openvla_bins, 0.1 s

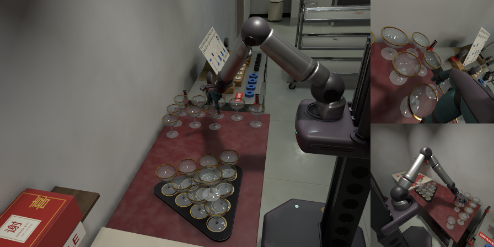R 151 -91 1597, 10 83 55, -32 -50 80, 95, tips 15 -8 124, 24 102 125, 6 102 125, -10 41 66, -22 40 59. Base. Camera 960, -9 -83 -56

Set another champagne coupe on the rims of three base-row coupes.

128 133 131 128 128 128 253 128 128 128 128 128 128 128 128 128 128 128 128 128 128 128 128 128 128
